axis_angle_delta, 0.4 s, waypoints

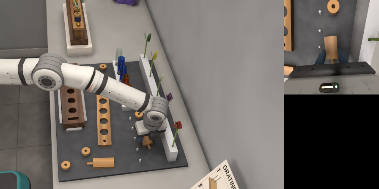R 776 -152 30, -3 20 -98, 99 15 0, 39. Base. Camera 481 -999 1154, 21 68 -70, 98 -20 9

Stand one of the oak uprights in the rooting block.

position: -0.8 0.2 2.5; rotation: -0.43 -0.03 -0.90 13.1; gripper: 2.9
